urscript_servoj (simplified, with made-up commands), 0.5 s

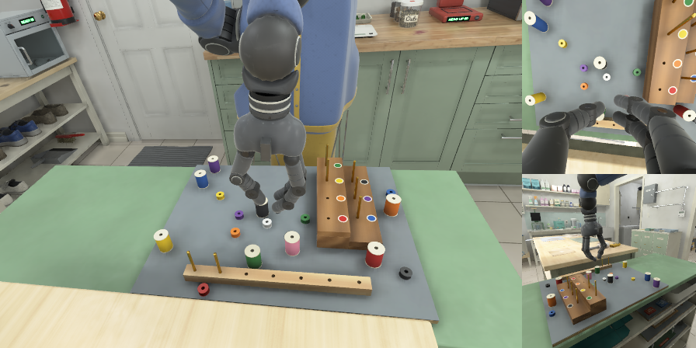R joints 132 1 -121 97 -61 40 83, 696 124 141, -3 -9 -100, -17 98 -8, 13, tips 0 -18 176, 15 17 178, -15 17 178. Torso joints 483. Camera 1080 271 509, -73 -30 -61, -32 94 -9
servoj([2.3106, 0.0165, -2.1187, 1.7015, -1.0606, 0.6977, 1.4460])
rq_move(234)
set_thumb([0.000, -0.018, 0.176])
set_index([0.015, 0.017, 0.178])
set_middle([-0.015, 0.017, 0.178])
set_torso([0.483])

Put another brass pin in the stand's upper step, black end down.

servoj([2.2376, 0.1085, -2.2181, 1.5647, -0.9905, 0.7230, 1.2692])
set_thumb([0.000, -0.018, 0.177])
set_index([0.015, 0.018, 0.177])
set_torso([0.482])
